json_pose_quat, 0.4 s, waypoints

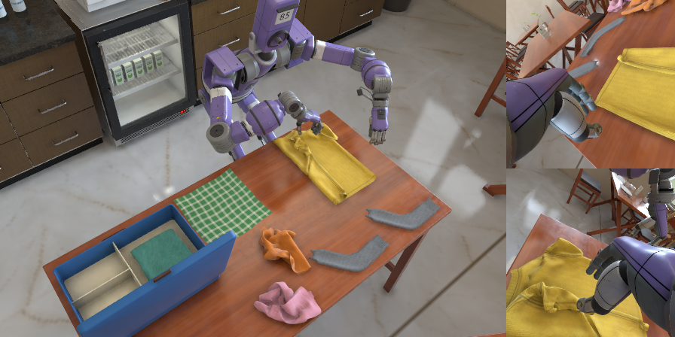R 440 -18 137, 1 -1 -100, 29 96 0, 44, tips 15 17 124, 21 76 125, 4 76 125, -13 77 122. L 624 180 128, 1 -1 -100, -81 58 -2, 24, tips 15 -28 124, 21 -67 125, 4 -67 125, -13 -68 122. Base. Camera 1343 -1045 1486, -49 41 -77, 61 79 3
{"right": {"position": [0.440, -0.018, 0.137], "rotation": [0.004, 0.147, 0.989, -0.003], "gripper": 0.044, "thumb": [0.015, 0.017, 0.124], "index": [0.021, 0.076, 0.125], "middle": [0.004, 0.076, 0.125], "ring": [-0.013, 0.077, 0.122]}, "left": {"position": [0.624, 0.180, 0.128], "rotation": [0.001, -0.458, 0.889, -0.009], "gripper": 0.024, "thumb": [0.015, -0.028, 0.124], "index": [0.021, -0.067, 0.125], "middle": [0.004, -0.067, 0.125], "ring": [-0.013, -0.068, 0.122]}, "base": [0.000, 0.000, 0.000]}

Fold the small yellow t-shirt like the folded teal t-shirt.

{"right": {"position": [0.406, 0.137, 0.093], "rotation": [0.001, 0.059, 0.998, 0.000]}, "left": {"position": [0.702, 0.141, 0.072], "rotation": [0.008, -0.620, 0.784, -0.007], "gripper": 0.025, "thumb": [0.015, -0.026, 0.124], "index": [0.021, -0.066, 0.125]}}
